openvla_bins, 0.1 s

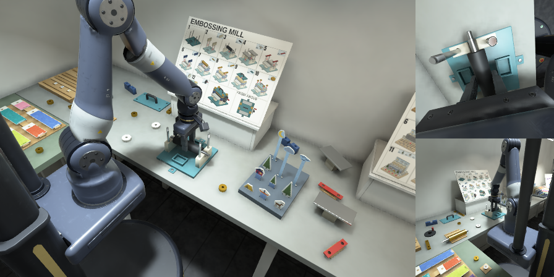R -72 22 958, -5 75 66, -54 54 -65, 34. Base. Camera 702, 5 -75 -66

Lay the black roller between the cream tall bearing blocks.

128 129 129 128 128 128 53 128 128 128
